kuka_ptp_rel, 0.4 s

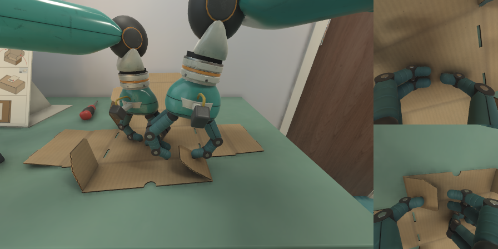R joints 93 47 -81 110 81 -67 -6, 419 -25 31, 0 22 -98, 1 98 22, 40, tips 0 -29 130, 12 27 131, -12 28 130. L joints 88 36 -73 82 77 -82 -50, 519 59 -3, 0 -1 -100, 40 92 -1, 15, tips 0 16 125, 12 -16 126, -12 -16 126. Torso joints 435. Base. Head -7 28. Camera 192 -11 220, 88 -10 -47, -12 -99 0

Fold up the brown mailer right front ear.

R: PTP_REL {A1 0.94, A2 3.49, A3 -1.23, A4 4.50, A5 -3.40, A6 -2.64, A7 2.24}
R: GRIP(17.2)
R: SET_thumb({thumb_x 0.0, thumb_y 12.4, thumb_z -0.1})
R: SET_index({index_x 0.0, index_y -12.3, index_z 0.4})
R: SET_middle({middle_x 0.0, middle_y -12.1, middle_z 0.1})
L: PTP_REL {A1 -0.01, A2 0.04, A3 0.01, A4 0.05, A5 0.00, A6 0.01, A7 0.00}
L: GRIP(23.3)
